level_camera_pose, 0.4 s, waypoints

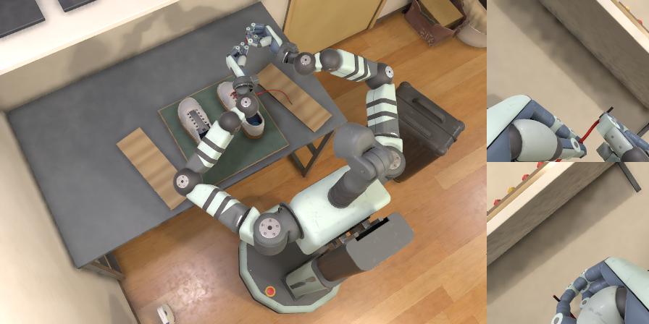R 71 1050 796, -100 1 -6, -6 0 100, 0, tips 14 35 91, 16 45 92, 6 38 53, -8 36 47. L 75 1091 794, 45 -12 88, 89 0 -46, 0, tips 12 -35 106, 14 -42 105, 5 -37 56, -8 -35 50. Base. Camera 2260, 6 94 35, 100 -6 0
R518763449400501494494500600000t500500500i500500500m500500500r500500500 L519773449545488588589500454000t500500500i500500500m500500500r500500500 B500500500

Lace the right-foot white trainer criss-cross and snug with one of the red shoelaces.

R518763449400501494494500600001t500502502i500500504m500499501r500499501 L519773449546488588589500454000t501490497i501508497r500501501
